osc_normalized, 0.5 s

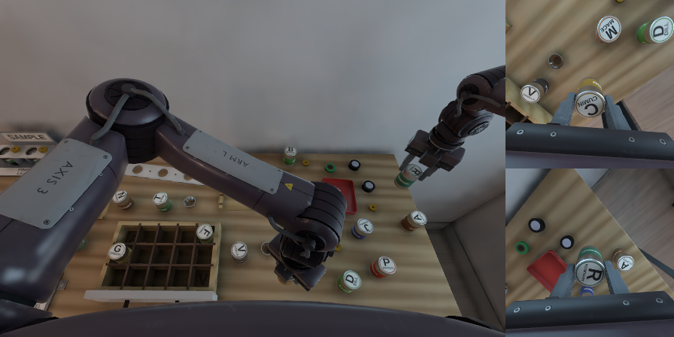R 512 -464 180, 0 0 -100, -62 -78 0, 45. L 252 -88 155, 0 0 -100, -72 -70 0, 44. Base. Head 0 55. Camera 128 -5 747, 57 0 -82, 0 -100 0

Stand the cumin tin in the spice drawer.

[-0.260, 0.691, 0.039, 0.006, 0.005, -0.041, 0.34, 0.152, 0.425, 0.165, 0.000, 0.000, 0.000, 0.37, 0.000, 0.000, 0.000, 0.000, 0.000]
